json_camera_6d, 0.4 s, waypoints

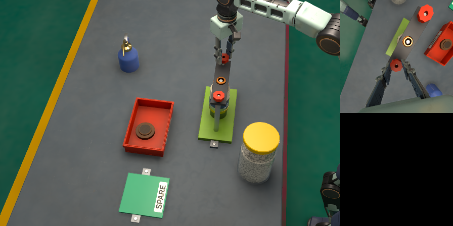R 196 -208 1588, 4 60 80, -83 47 -31, 34. Camera 1416, -4 -59 -80
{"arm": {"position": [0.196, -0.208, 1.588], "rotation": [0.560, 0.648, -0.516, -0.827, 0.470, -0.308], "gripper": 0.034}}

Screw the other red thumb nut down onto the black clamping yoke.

{"arm": {"position": [0.196, -0.201, 1.598], "rotation": [0.290, 0.759, -0.583, -0.956, 0.257, -0.140], "gripper": 0.025}}
